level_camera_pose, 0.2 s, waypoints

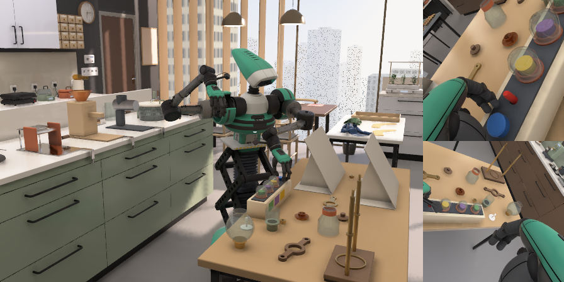R 35 294 1981, 0 100 1, 41 1 -91, 64, tips 15 7 124, 24 86 126, 7 86 125, -10 41 66, -22 39 59. L 332 597 1902, 1 100 0, -52 1 85, 54, tips 15 -11 124, 24 -79 126, 5 -79 126, -10 -41 61, -21 -39 56. Base. Camera 1470, 0 21 98, 100 0 0
R509573745500600501541501409064t500500500i500500500m500500500r500500500l500500500 L583649726501600500448501585054t500500500i500500500m500500500r500500500l500500500 B500500500

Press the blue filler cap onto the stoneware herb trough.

Ri500501500l500501500 L583649726501600499448501585051t500497500i500499500m501500500r500500502l500500502
